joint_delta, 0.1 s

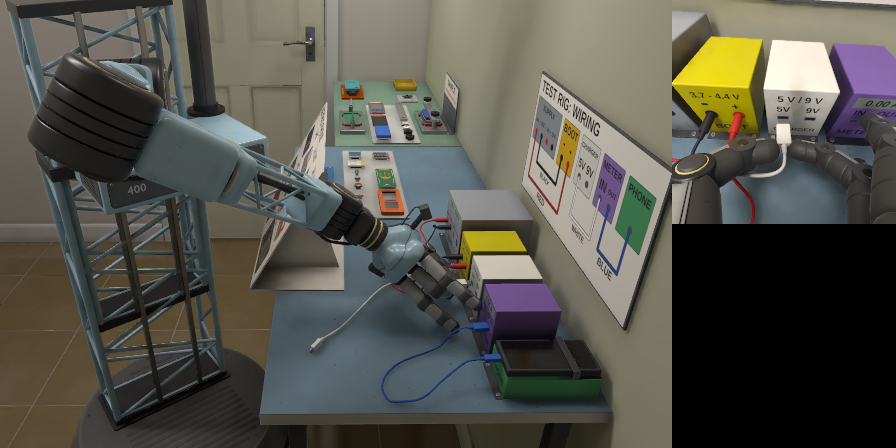R joints 26 75 58 133 6 -42 14, 589 380 54, 48 66 -57, 81 -59 0, 9, tips 0 -17 158, 30 95 176, 0 15 162, -30 95 176. Torso joints 572. Base. Camera 1170 -339 683, -70 53 -49, 60 80 1

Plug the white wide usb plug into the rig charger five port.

R498501500500502493502491t500509495i500500500m500486492r500500500 B500500500
